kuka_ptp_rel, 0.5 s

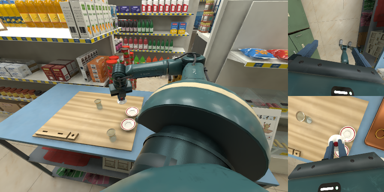R joints 67 87 -75 115 -114 77 74, 414 -461 983, 26 -23 -94, -67 -74 -1, 14. L joints -35 126 35 95 118 -83 24, 452 369 1133, 0 0 -100, 0 -100 0, 110. Torso joints 448. Base. Head -63 38. Camera 69 -77 1388, 36 -70 -62, -89 -46 0

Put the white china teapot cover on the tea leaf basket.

R: PTP_REL {A1 8.19, A2 19.16, A3 3.21, A4 0.23, A5 13.12, A6 2.82, A7 -20.39}
R: GRIP(9.3)
